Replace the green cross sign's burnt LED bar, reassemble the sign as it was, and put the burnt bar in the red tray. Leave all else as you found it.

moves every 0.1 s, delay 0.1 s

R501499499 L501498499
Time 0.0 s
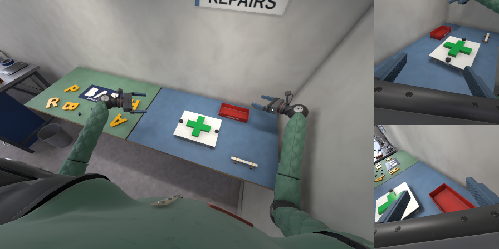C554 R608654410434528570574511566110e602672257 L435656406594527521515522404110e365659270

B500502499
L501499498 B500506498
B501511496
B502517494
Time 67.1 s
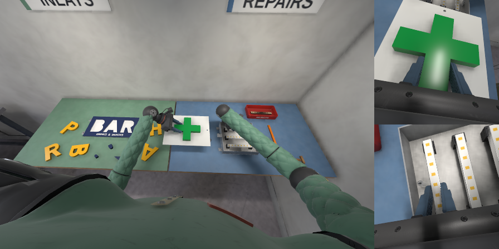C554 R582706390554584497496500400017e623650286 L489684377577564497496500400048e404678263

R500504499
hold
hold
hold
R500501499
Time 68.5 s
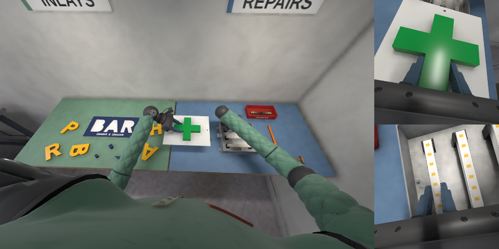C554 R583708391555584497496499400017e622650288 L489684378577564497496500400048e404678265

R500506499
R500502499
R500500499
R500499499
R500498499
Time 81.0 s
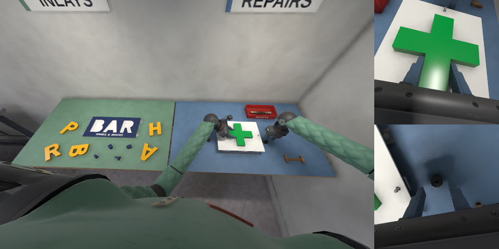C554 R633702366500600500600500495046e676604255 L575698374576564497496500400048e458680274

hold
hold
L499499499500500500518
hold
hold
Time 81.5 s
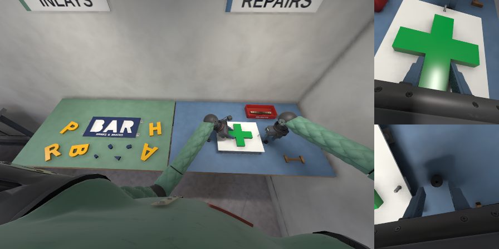C554 R633702366500600500600500495046e676604255 L575699374577564497496500400065e458680274

hold
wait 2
L494487500
L487476500500500501500
L477475499500499507500
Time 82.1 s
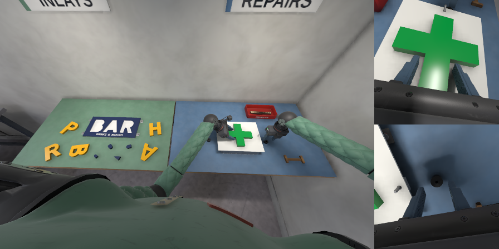C554 R633702366500600500600500495046e676604255 L573695374577564497496500400066e457680275

L468481497499498514480e487498516
L465488496498497519500e487497519
L463495496497496523500e489497521
L462500495497495525500e491496521
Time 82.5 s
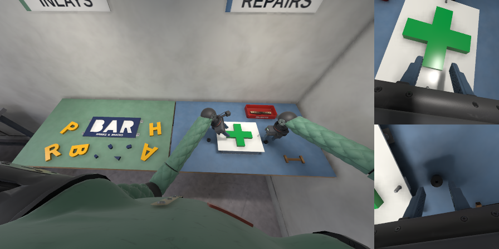C554 R633702366500600500600500495046e676605255 L560689373560580498500498400046e450680280

L460502495498495526500e490495521
L462503495499495525500e492495521
L463507495499495524500e492496520
L468514495499495523500
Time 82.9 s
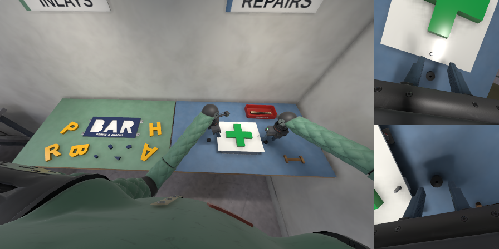C554 R633702366500600500600500495046e676605255 L544691371527596500510497401046e444679287

L475520497500496520500
L485524498500497514500
L494522498500499507500
L498513499500500503500
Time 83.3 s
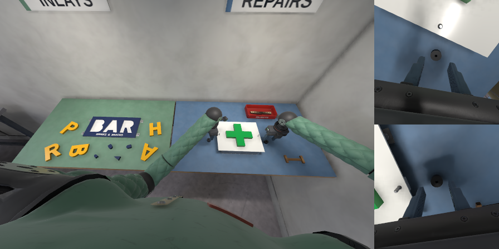C554 R633702366500600500600500495046e676604255 L535700370502600500516500401046e443678289

hold
L499499499
hold
hold
hold
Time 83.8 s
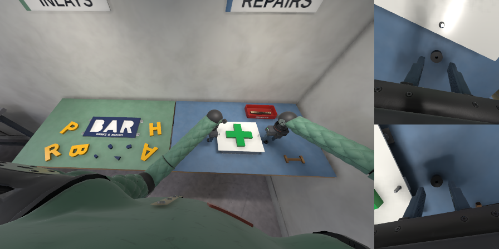C554 R633702366500600500600500495046e676604255 L535702370500600500515500401046e443678289

hold
L500499499
hold
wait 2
R499509500 L499509500e501498504
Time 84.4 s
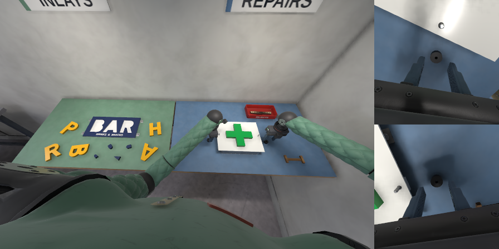C554 R633702366500600500600500495046e676604255 L535702370500600500515500401046e443678289

R499519500 L499520500e500499503
R499522499 L498523500e501500501
R500518499 L498518500e502500500
R499510499 L499510499
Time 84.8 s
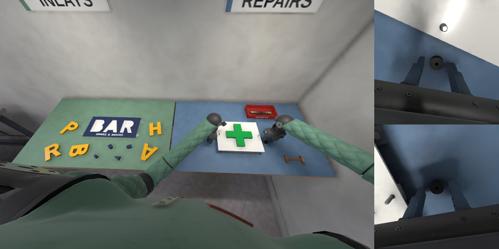C554 R633711367500600500600500495046e674608256 L535712370500600500515500401046e441678287

R499502499 L499502499
hold
R499498498500500500471 L499498499500500500471
hold
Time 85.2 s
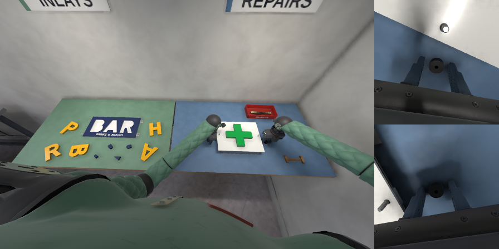C554 R633712367500600500600500495046e673609257 L535712370500600500515500401046e441678287

L499499500
hold
hold
hold
hold
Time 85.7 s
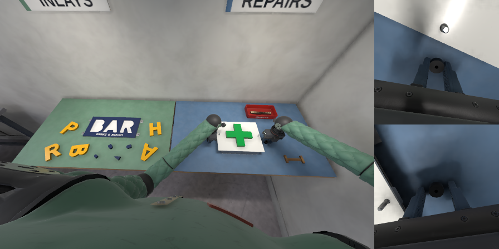C554 R633712366500600500600500495045e674609257 L535712370500600500515500401026e442678287

hold
hold
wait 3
R499487500501502500500 L499488499501497500500
R499475500501504500500 L499476499501495500500
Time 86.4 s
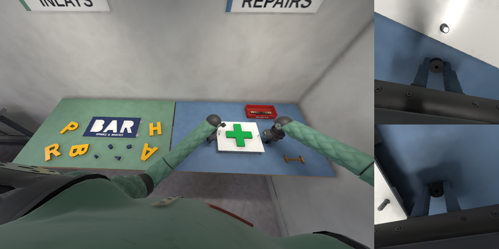C554 R633712366500600500600500495026e674608256 L535712370500600500516500401026e442679287

R499463499500506500500 L499463499500493500500e512497507
R497454499500508500500 L501455500500491500500e517496510
R490450503500510500500 L508451502500488500500e529495511
R481453506499512500500 L517454504500485500500e528491524
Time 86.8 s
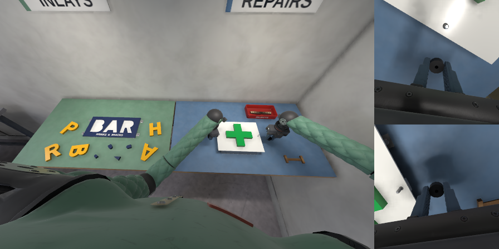C554 R632695367500600501599500484026e678602254 L536695371500600501528500404026e448678289

R471471510499512500500 L528471507500486500500e537489520
R464487513500512500500 L534487511500487500500e556491500
R471501509500509500500 L528500507500490500500
R482505504500506500500 L517504503500493500500e520495504
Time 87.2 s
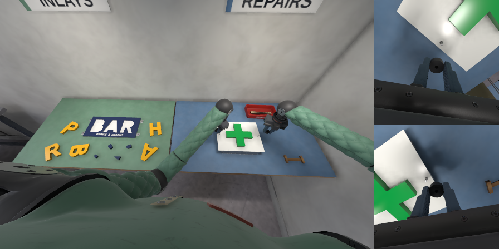C554 R620685371500600500594500467026e674604261 L549685374500600500547499412026e466675290

R490502501 L507503500e506496508
hold
R498498499
hold
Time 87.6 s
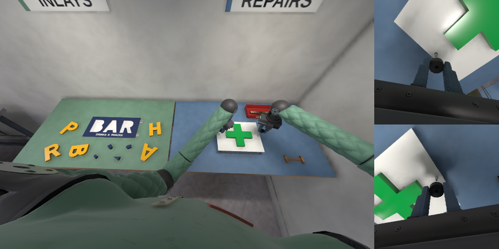C554 R617687372500600500593500463026e673606262 L552687374500600500551500414026e466674291

L499499500
hold
R500499499
R500499499 L499499500
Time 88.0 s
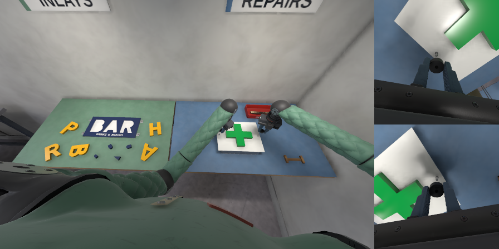C554 R617687372500600500593500463026e673606262 L552687375500600500551500414026e466674291

hold
hold
hold
R499507499 L499507499501499500500
R498516499500501500500 L499516498e506501493
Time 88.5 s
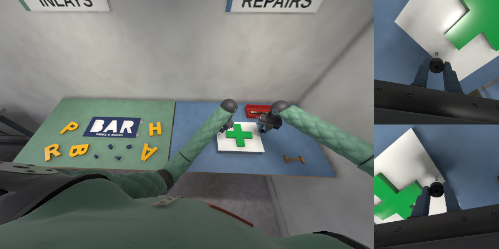C554 R617687372500600500593500463026e673606262 L552687375500600500551500414026e466674291

R498520499 L498520498e507501492
R498517500 L499517499e504500498
R498513499 L499513500
R499507499 L498508499
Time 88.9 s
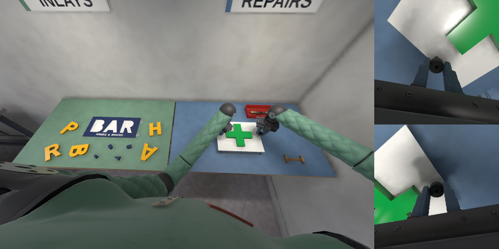C554 R617696372500600500593500463026e671610262 L552696375500600501552500415026e466675287

R499502499 L498504499
hold
hold
hold
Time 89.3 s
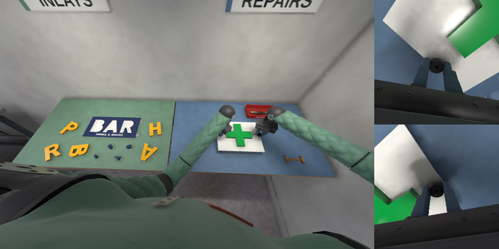C554 R617698372500600500593500463026e671610262 L552698375500600501552501415026e466676287

hold
hold
L499498499
R498498499
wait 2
R499501499 L499501499
R499503499 L499504499
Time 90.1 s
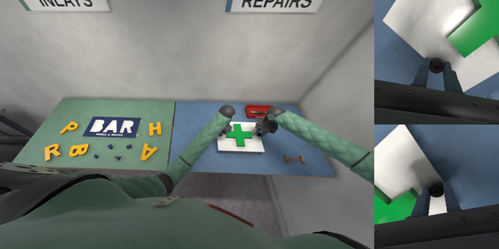C554 R617698372500600500593500463026e671610262 L552698375500600501552501415026e466676286

R499503499 L498504499
R498501499500503500500 L498501499500503500500
R498500499500517499500 L499500499500517500500e498497510
R498499499500534500500 L499500499500534500500
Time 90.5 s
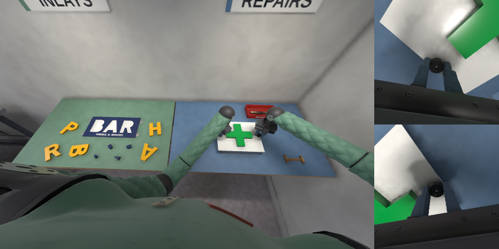C554 R617699372500600500588500453026e670611262 L551699375500600501542500409026e464676287

R498499499500546500500 L499499499500546500500
R498499499500553500500 L499499499500553500500e469490543
R498499499500556500500 L499500499500557501500
R498499499500556500500 L499500499500557501500
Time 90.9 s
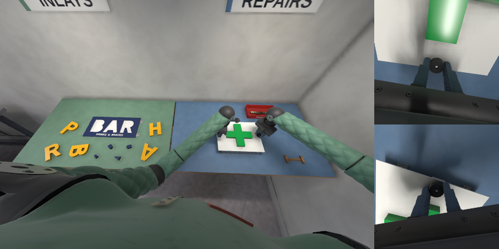C554 R617699372501600500532500405026e668617259 L552699374500600500469500405026e451673302

R498499499500557500500 L499500499500557500500e473481544
R498499499500558500500 L499500499500557500500
R498499499500557501500 L499500499501557500500
R498499498500557501500 L499500499501557500500e481476541
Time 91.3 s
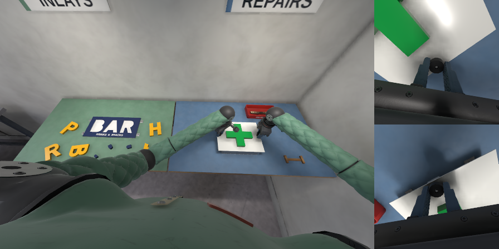C554 R617699372500600500449500414026e664624256 L552700374500600500408500461026e440665319

R498499498500557500500 L499500499500557500500
R498499498500559500500 L499500499500559500500
R498499498500560500500 L499500499501560500500
R498499498500559500500 L499500499501559500500
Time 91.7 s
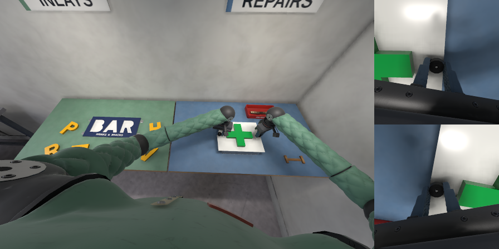C554 R617699372500600500401500484026e659633253 L552699374500600500411500546026e432654334

R498499498500558501500 L499500499500558500500e494470534
R498499498500558500500 L500500499500558500500
R498499498500559500500 L500500499500559500500
R497499498500560500500 L500500499500560500500
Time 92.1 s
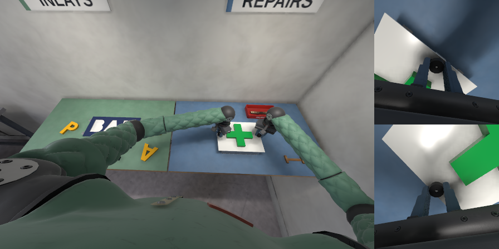C554 R618699372500600500424500565026e650643249 L552699374500600500478500598026e429641347

R497499499500561500500 L500500499500561500500
R497499499501561501500e466529500 L500500498500561500500
R497499499501559501500 L500500498500559500500
R498499499500558500500 L500500498500558500500
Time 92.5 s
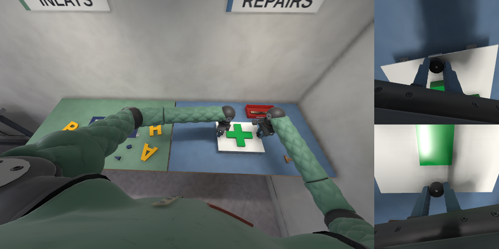C554 R618699372500600500504500600026e637655247 L552699374499600500563500577026e428629357

R497500499500555500500 L499500498500555500500e506481514
R497500499501550501500 L499500498500550500500
R498500499501539501500 L499500498500538500500
R498500499500528500511e478511507 L499500498500527500511
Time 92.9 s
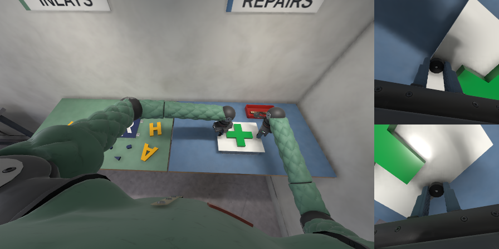C554 R618699372500600500569500573026e621666246 L552700374500600500599500516026e429621363

R498500499500516500500 L499500498500516500500
hold
hold
hold
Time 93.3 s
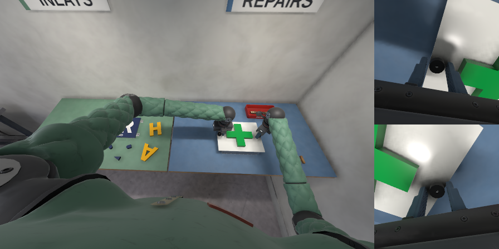C554 R618700372500600500578500562037e618667247 L552700374499600500600501502037e429620364

R499498499500487500500 L499498499500487500500
R499498499500467500500 L499498499500466500500
R499498499500452500500 L499499499500451500500
R499498499500444500500e542472506 L500499499500444500500
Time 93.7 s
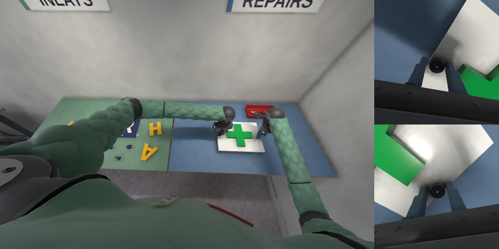C554 R617700371500600500544500590037e628662246 L552700374499600500589501545037e428626360

R499497500500442501500 L499499499500443500500
R500498499500442501500 L499499499501442500500
R499498499500442500500 L499499499501441500500
R499497500500441500500 L499499499500441500500
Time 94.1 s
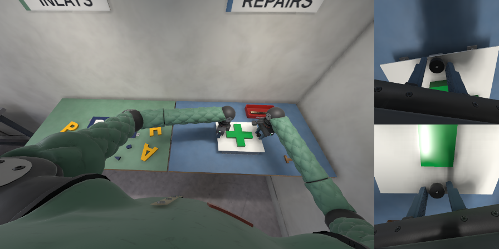C554 R617700372500600500459500591037e644649248 L552700374499600500522500598037e428638351

R499497500500441501500 L498499499500441500500
R499498499500442501500 L499499499501443500500
R499498499500442500500 L499499499501442500500
R499498499500441500500 L499498499501441500500e514525472
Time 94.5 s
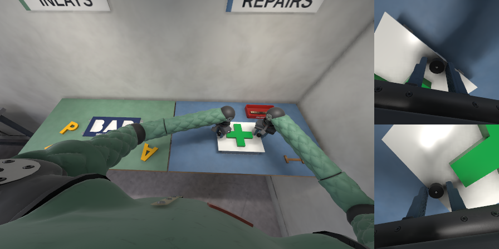C554 R617700372500600500403500526037e655638251 L552700374500600499438500579037e431650338

R499498499500440500500 L499499499500440500500
R499498499500441500500 L500499499500441500500
R499498500500442500500 L499499499501442500500
R499497500500443500500 L499498499501443500500e522521468
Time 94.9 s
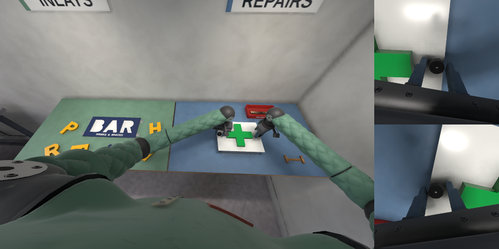C554 R617700372500600500420500440037e662628254 L552700374500600499400500500037e437662323

R499498499499444500500 L499499499501444500500
R499498499499444500500 L499499500501444500500
R499498499500445500500 L499499499501445500500
R499498500500445500500 L499498499501445500500e533513466
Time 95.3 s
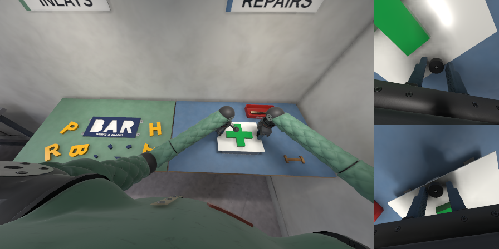C554 R617700372501600500493500400037e666620258 L552700374500600500435500424037e448671306

R498498499500445500500 L500498499500445500500
R499498500500444500500 L500498500500445500500
R499498500500444500500 L500498499501445500500e540505466
R499498499500448501500 L499498499501449501500e529501479
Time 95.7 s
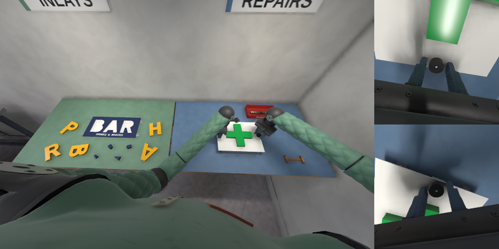C554 R617700372501600500569500428037e669614261 L551700374501600500512500401037e462676289

R499498499500455500480 L499498500501455501480e514499496
R498498500500475500500 L499498500501475500500e503498506
hold
hold
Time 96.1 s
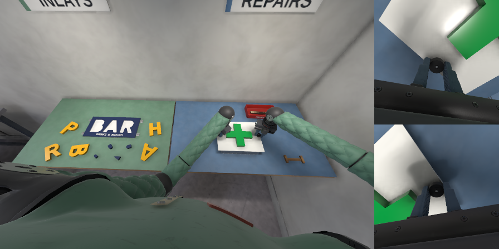C554 R617700372500600500593500463026e670611263 L551700375500600500552500415026e464676287

hold
L500499499500500500500
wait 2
R498498500500518500500 L499499499500517500500e505498503
R498498500500536500500 L500498499500536500500e488496520
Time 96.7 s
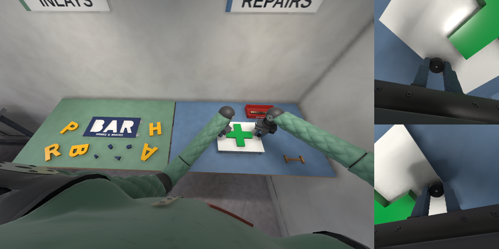C554 R617700372500600500589500454026e670612262 L551700375500600500544500410026e465676287

R498498500500548500500 L500498499500548500500e471492539
R498498500500553500500 L499498499500552500500
R498498500500557500500 L499498499500556500500e470486545
R499498499500557500500 L500499499500556500500
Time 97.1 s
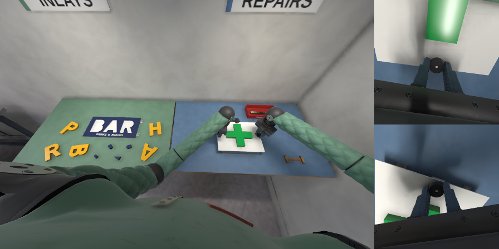C554 R617700372500600500532500405026e668617259 L552700374500600500468500405026e450672303

R499498499500557500500 L500499499500556500500e475481544
R499498499500557500500 L500499498500555500500
R499498499500557500500 L499499498500556500500
R499498499500557500500 L499499498500556500500e483475540
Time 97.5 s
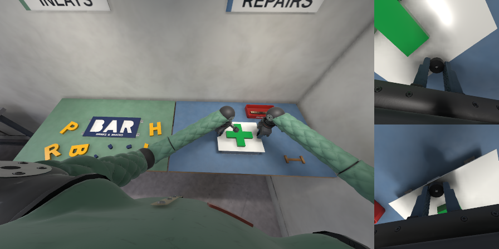C554 R617700372500600500450500413026e664624256 L552700374500600500408500462026e439664320

R499498498500557500500 L499499498500556500500
R498498498500558500500e485519499 L499499498500558500500
R498498498500558500500 L499499498500558500500
R498498498500559500500 L499499498500558500500
